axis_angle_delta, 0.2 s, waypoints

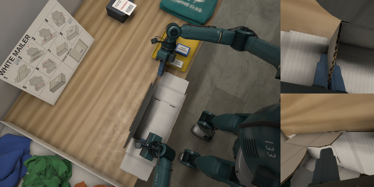R 498 -143 895, -10 71 -69, -19 -70 -69, 0. L 438 187 818, 53 0 -85, 1 -100 1, 2. Base. Camera 424 206 1824, 12 -22 -97, -89 -45 -1

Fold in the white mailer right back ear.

right position: 0.4 0.0 0.0; rotation: -0.20 -0.79 0.58 18.4; gripper: 0.0
left position: 0.0 0.2 -0.8; rotation: 0.08 -0.05 1.00 0.5; gripper: 0.1
base: 0.0 0.0 0.0
